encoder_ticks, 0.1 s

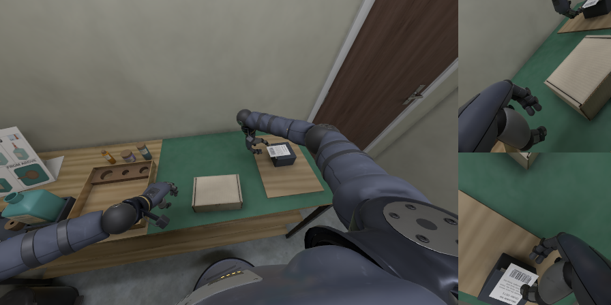R joints 65 36 -80 63 58 -90 -42, 558 -392 134, -25 -82 -52, 20 48 -85, 44, tips 15 17 124, 24 76 125, 7 76 125, -10 40 66, -21 39 60. L joints 66 51 -103 124 13 -46 68, 441 92 150, 13 -10 -99, -80 57 -17, 25, tips 15 -26 124, 24 -67 125, 6 -67 125, -10 -40 66, -21 -39 60. Torso joints 869. Base. Camera 123 -28 727, 60 -24 -76, -37 -93 0
2788,2463,1133,2763,2704,1023,1566,44,15,17,124,24,76,125,7,76,125,-10,40,66,-21,39,60,2795,2631,875,3463,2201,1526,2825,25,15,-26,124,24,-67,125,6,-67,125,-10,-40,66,-21,-39,60,869,0,0,2048

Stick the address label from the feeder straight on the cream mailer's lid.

2782,2455,1111,2724,2682,1040,1504,43,15,17,124,24,75,125,7,76,125,-10,40,66,-21,39,59,2794,2630,875,3463,2201,1525,2826,26,15,-27,124,23,-67,125,6,-67,125,-10,-40,66,-21,-39,60,869,0,0,2048
